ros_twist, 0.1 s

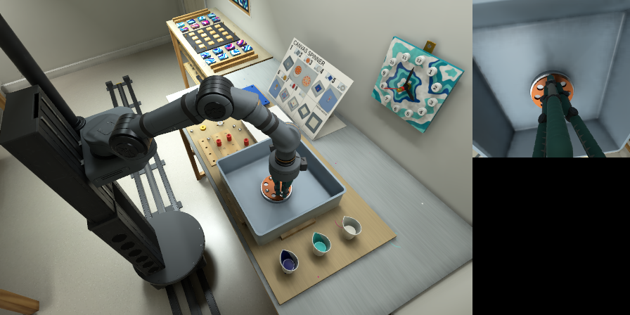R 541 -335 878, 0 0 -100, -81 -59 0, 15. Base. Camera 228 -768 1737, 21 60 -77, 90 -43 -9

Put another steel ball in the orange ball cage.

twist: {linear: {x: 0.003, y: 0.001, z: -0.005}, angular: {x: 0.00, y: 0.00, z: 0.00}}
gripper: {position: 0.009}
cmd_vel: {linear: {x: 0.000, y: 0.000}, angular: {z: 0.00}}
